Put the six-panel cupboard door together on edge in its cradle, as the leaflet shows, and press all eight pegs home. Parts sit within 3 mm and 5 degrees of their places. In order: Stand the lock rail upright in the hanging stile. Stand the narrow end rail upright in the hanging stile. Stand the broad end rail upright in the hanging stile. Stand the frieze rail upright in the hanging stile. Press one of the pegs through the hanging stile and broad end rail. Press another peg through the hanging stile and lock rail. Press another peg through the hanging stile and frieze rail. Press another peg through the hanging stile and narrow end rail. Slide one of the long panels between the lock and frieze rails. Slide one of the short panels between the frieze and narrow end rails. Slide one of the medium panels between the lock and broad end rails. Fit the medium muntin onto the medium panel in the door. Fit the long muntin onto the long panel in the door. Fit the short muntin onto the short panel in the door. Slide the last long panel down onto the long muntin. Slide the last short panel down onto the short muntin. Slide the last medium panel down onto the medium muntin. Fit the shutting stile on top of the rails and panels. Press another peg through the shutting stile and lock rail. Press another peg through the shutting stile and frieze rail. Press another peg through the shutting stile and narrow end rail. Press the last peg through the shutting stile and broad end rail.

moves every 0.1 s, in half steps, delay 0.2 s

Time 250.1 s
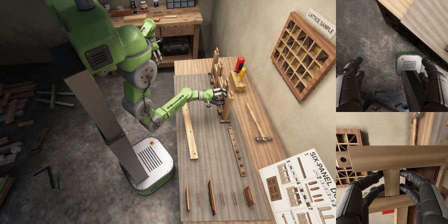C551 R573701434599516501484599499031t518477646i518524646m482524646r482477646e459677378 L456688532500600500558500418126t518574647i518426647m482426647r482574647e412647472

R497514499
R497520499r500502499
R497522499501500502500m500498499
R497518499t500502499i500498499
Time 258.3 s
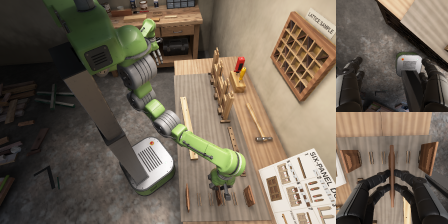C551 R537701302500600500400500499002t518492647i518510647m482509647r482491646e483654355 L456688532500600500558500418126t518574647i518426647m482426647r482574647e412647472

R559464605502502499500
R559462605t500512494i500483492r500513494
R556462604501502497500
R554462605502504496500
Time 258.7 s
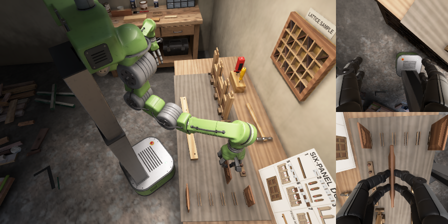C551 R552691327501600499400501500002t518492647i518510647m482509647r482491646e486650362 L456688532500600500558500418126t518574647i518426647m482426647r482574647e412647473

R553462606
R550462606501502497500
R548462607501502497500
R546462608
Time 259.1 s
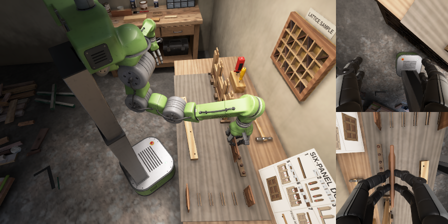C551 R564683350502600499400502502002t518492647i518510647m482509647r482491646e492647368 L456688532500600500558500418126t518574647i518426647m482426647r482574647e412647472

R545460609
R540460609501500497500
R536460610r500512495
R531462610
